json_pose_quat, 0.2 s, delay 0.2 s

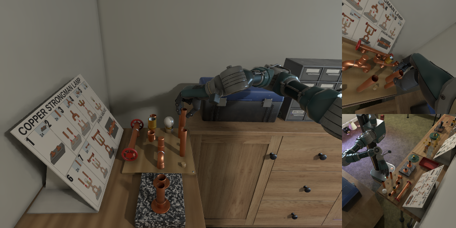R 461 -409 979, 18 -27 -95, 81 -51 30, 15, tips 15 30 124, 22 60 125, 4 59 125, -10 40 66, -21 39 59. Base. Camera 592 259 1327, -11 -88 -46, -99 11 3
{"arm": {"position": [0.461, -0.409, 0.979], "rotation": [0.164, 0.868, 0.468, 0.018], "gripper": 0.015, "thumb": [0.015, 0.030, 0.124], "index": [0.022, 0.060, 0.125], "middle": [0.004, 0.059, 0.125], "ring": [-0.010, 0.040, 0.066], "little": [-0.021, 0.039, 0.059]}, "base": [0.000, 0.000, 0.000]}

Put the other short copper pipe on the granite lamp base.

{"arm": {"position": [0.489, -0.347, 1.010], "rotation": [0.163, 0.806, 0.567, 0.038], "gripper": 0.000, "thumb": [0.017, 0.045, 0.119], "index": [0.021, 0.049, 0.121], "middle": [0.004, 0.057, 0.125], "little": [-0.021, 0.039, 0.060]}}
